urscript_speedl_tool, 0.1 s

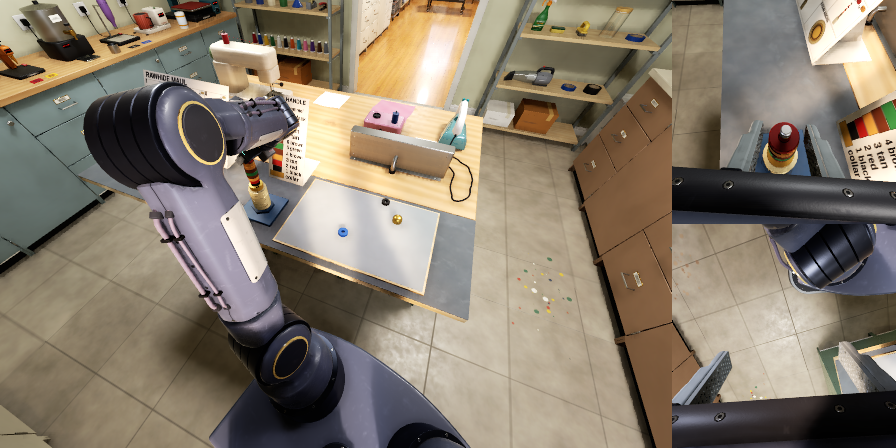R 348 303 -66, 0 100 0, -82 0 57, 110. L -254 427 588, -59 71 39, 55 1 83, 42. Camera 653, 0 78 62, 100 0 0

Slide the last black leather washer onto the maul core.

speedl(in_tool([0.000, 0.000, 0.000, 0.00, 0.00, 0.00]), a=5) # right
rq_move(0) # right
speedl(in_tool([-0.045, 0.005, -0.047, 0.00, 0.00, 0.00]), a=5) # left
rq_move(159) # left
